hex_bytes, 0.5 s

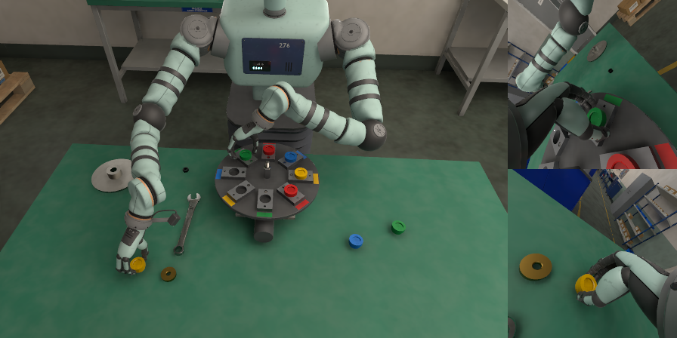R -297 800 472, 0 100 0, -56 0 -83, 29, tips 13 17 104, 18 58 106, 3 58 105. L -32 713 792, 0 100 -2, 96 0 28, 48, tips 12 -9 105, 18 -70 105, 3 -69 105. Base. Camera 822, 0 70 71, 100 1 0

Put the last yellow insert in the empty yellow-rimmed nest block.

8407616E9805801780D4880380D7FA7FA7E97EF80B7E67F079A85E6DE7FB8347AB5EC8008218008008008007FF7E7801800800800
